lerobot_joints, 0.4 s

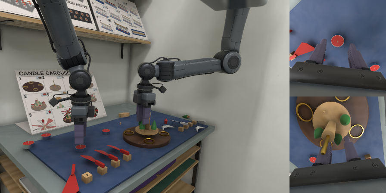R joints -2 2 -52 89 6 -85 -30, 275 41 951, 0 0 -100, -97 24 0, 33. L joints 56 44 -111 86 -43 -21 -4, 362 282 914, 0 0 -100, 75 -66 0, 55. Torso joints 716. Base. Camera -207 644 1203, 61 -77 -19, -77 -63 7
{"right_j1.pos": -2.0, "right_j2.pos": 2.2, "right_j3.pos": -51.9, "right_j4.pos": 88.6, "right_j5.pos": 6.3, "right_j6.pos": -85.4, "right_j7.pos": -30.3, "right_grip.pos": 35, "left_j1.pos": 55.7, "left_j2.pos": 43.6, "left_j3.pos": -110.6, "left_j4.pos": 85.6, "left_j5.pos": -42.8, "left_j6.pos": -20.8, "left_j7.pos": -3.6, "left_grip.pos": 58, "t1.pos": 716.0, "forward.pos": 0.0, "left.pos": 0.0, "turn_left.pos": 0.0}

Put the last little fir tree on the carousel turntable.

{"right_j1.pos": -1.1, "right_j2.pos": 7.7, "right_j3.pos": -54.7, "right_j4.pos": 105.7, "right_j5.pos": 8.3, "right_j6.pos": -96.8, "right_j7.pos": -26.0, "right_grip.pos": 35, "left_j1.pos": 55.7, "left_j2.pos": 43.5, "left_j3.pos": -110.6, "left_j4.pos": 85.6, "left_j5.pos": -42.8, "left_j6.pos": -20.8, "left_j7.pos": -3.6, "left_grip.pos": 58, "t1.pos": 715.9, "forward.pos": 0.0, "left.pos": 0.0, "turn_left.pos": 0.0}
